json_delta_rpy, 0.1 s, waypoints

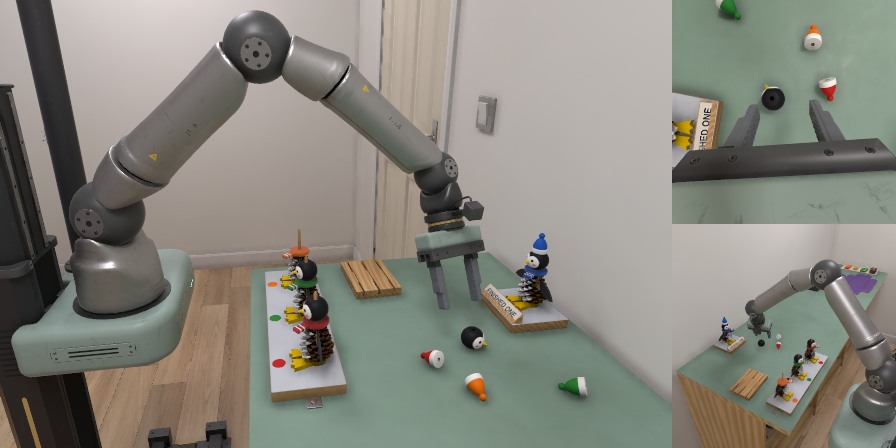R 632 -143 91, 11 -42 -90, -96 -27 0, 60. Base. Camera 303 -783 485, 16 92 -35, 99 -17 0

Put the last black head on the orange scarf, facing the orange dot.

{"arm": {"position": {"x": 25.5, "y": -13.3, "z": -12.1}, "rotation": {"roll": -0.2, "pitch": -0.4, "yaw": 2.2}}, "base": {"forward": 0.0, "left": 0.3, "turn_left": 0.0}}
